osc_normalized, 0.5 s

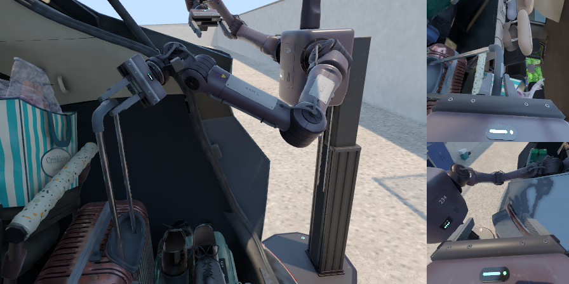R 409 -19 1372, -30 76 -58, 93 38 1, 110. L 681 491 1240, 66 66 -36, 48 0 88, 26. Camera 510 1113 1375, -7 -93 -35, -100 9 -3

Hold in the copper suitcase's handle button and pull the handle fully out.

[0.001, 0.001, 0.000, 0.000, 0.000, 0.000, -1.00, -0.001, -0.008, 0.422, 0.000, 0.000, 0.000, 1.00]
